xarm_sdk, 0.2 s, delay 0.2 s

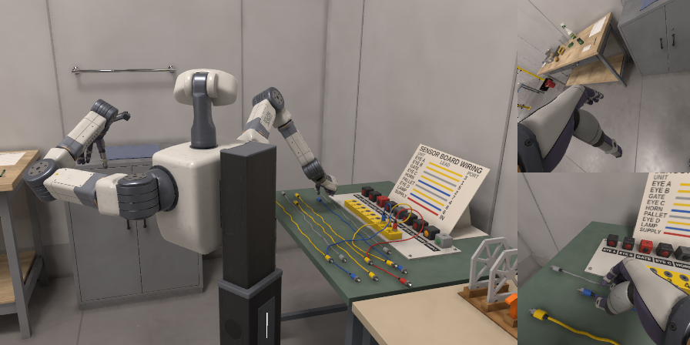R 81 -781 61, 45 -35 -82, -61 -79 1, 11, tips 15 28 124, 15 65 125, 7 43 74, -10 40 66, -21 39 59. L 601 -9 279, 0 0 -100, -100 0 0, 96, tips 15 12 123, 21 -106 124, 4 -106 125, -13 -107 122, -28 -104 102. Base. Camera -800 889 710, 57 -77 -29, -80 -60 0
right.set_servo_cartesian([81.5, -781.3, 61.2, 179.6, -34.9, -37.3])
right.set_gripper_position(98)
right.move_thumb(15.1, 28.3, 124.1)
right.move_index(15.3, 65.5, 125.2)
right.move_middle(6.6, 43.2, 74.2)
right.move_ring(-9.7, 40.2, 65.9)
right.move_little(-21.4, 38.9, 59.5)
left.set_servo_cartesian([600.6, -8.8, 278.8, 180.0, 0.0, -89.9])
left.set_gripper_position(850)
left.move_thumb(15.0, 12.0, 123.1)
left.move_index(21.1, -105.6, 124.2)
left.move_middle(4.0, -106.2, 125.3)
left.move_ring(-12.6, -106.9, 121.5)
left.move_little(-28.2, -104.4, 102.2)
base.move(0.0, 0.0, 0.0)

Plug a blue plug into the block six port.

right.set_servo_cartesian([91.8, -783.9, 48.8, 179.7, -38.1, -37.8])
right.set_gripper_position(96)
right.move_thumb(15.0, 27.8, 124.1)
right.move_index(15.3, 65.2, 125.1)
right.move_middle(6.6, 43.3, 74.4)
right.move_ring(-9.8, 40.0, 65.9)
right.move_little(-21.0, 38.9, 58.9)
left.set_servo_cartesian([600.7, -8.6, 278.7, 180.0, 0.0, -89.9])
base.move(-0.1, 0.1, 0.0)
